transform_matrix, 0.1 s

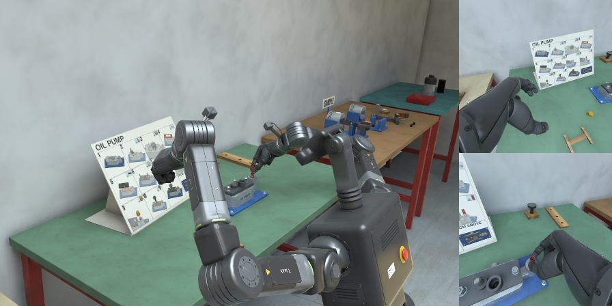R 572 -212 103, 32 39 -86, 77 -64 0, 2, tips 15 34 124, 16 57 125, 7 45 62, -10 43 56, -22 42 51. L 457 331 260, 8 -49 -87, -99 -17 1, 70, tips 15 -4 125, 24 -89 126, 6 -89 126, -10 -40 66, -22 -39 60. Base. Camera -257 1145 714, 54 -78 -33, -81 -58 5
right matrix: 0.556 0.765 0.324 0.572 0.658 -0.644 0.391 -0.212 0.508 -0.004 -0.862 0.103; gripper: 0.002; thumb: 0.015 0.034 0.124; index: 0.016 0.057 0.125; middle: 0.007 0.045 0.062; ring: -0.010 0.043 0.056; little: -0.022 0.042 0.051
left matrix: 0.149 -0.986 0.080 0.457 -0.852 -0.169 -0.495 0.331 0.501 0.006 -0.865 0.260; gripper: 0.070; thumb: 0.015 -0.004 0.125; index: 0.024 -0.089 0.126; middle: 0.006 -0.089 0.126; ring: -0.010 -0.040 0.066; little: -0.022 -0.039 0.060
base: 0.000 0.000 0.000

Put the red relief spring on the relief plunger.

right matrix: 0.554 0.765 0.329 0.572 0.656 -0.644 0.393 -0.212 0.512 -0.002 -0.859 0.091; gripper: 0.000; thumb: 0.016 0.044 0.120; index: 0.018 0.048 0.122; middle: 0.007 0.044 0.063
left matrix: 0.149 -0.986 0.080 0.457 -0.852 -0.169 -0.495 0.331 0.502 0.005 -0.865 0.260; ring: -0.010 -0.041 0.066; little: -0.021 -0.039 0.059
